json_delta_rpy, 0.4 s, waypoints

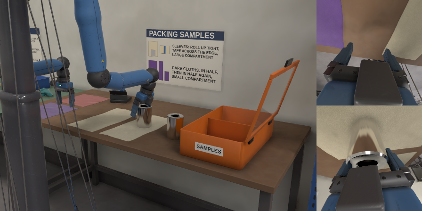R 432 -201 72, 2 37 -93, -100 3 0, 94. L 280 199 93, 0 0 -100, 0 -100 0, 94. Base. Camera -868 -1178 560, 80 53 -27, 55 -83 0

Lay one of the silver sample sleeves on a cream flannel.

{"right": {"position": {"x": 5.0, "y": -8.0, "z": 8.7}, "rotation": {"roll": 6.3, "pitch": -0.3, "yaw": -13.5}}, "left": {"position": {"x": -0.4, "y": -0.1, "z": 0.1}}, "base": {"forward": -0.1, "left": 0.1, "turn_left": 0.0}}
